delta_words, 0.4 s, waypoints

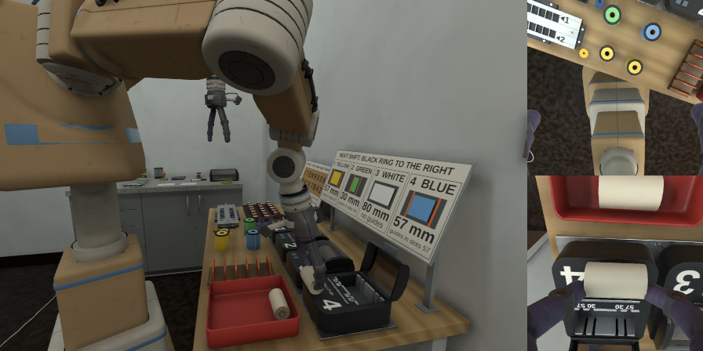R 100 277 447, 24 97 5, -19 0 98, 47, tips 0 -32 146, 0 32 146. L -150 4 783, 0 100 0, 55 0 -84, 126, tips 0 75 146, 0 -74 147. Base. Camera 367, 0 16 99, 100 1 0

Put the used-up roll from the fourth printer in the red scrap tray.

R left 94 down 6 near 8 tipnear 2 tipleft 11 close 15t500510498i500486497 L right 0 tipaway 0 B500500500
